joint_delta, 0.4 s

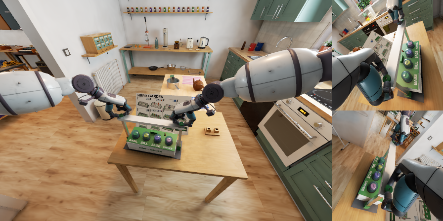R joints 133 36 -134 115 117 -22 -22, 586 -22 254, -1 0 -100, 23 97 0, 9, tips 24 37 133, 26 76 135, 9 55 80. L joints 117 75 -111 110 110 -47 -35, 611 334 255, 0 0 -100, -50 87 0, 9, tips 24 -37 133, 26 -76 135, 9 -56 79. Torso joints 528. Base. Camera 162 10 712, 75 9 -65, 12 -99 0

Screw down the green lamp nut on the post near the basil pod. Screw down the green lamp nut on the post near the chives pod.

R589420376532392630741491t501508497i501494497m500500500 L477481521465573451357491t501492497i501508497m500500500 T501 B500500500
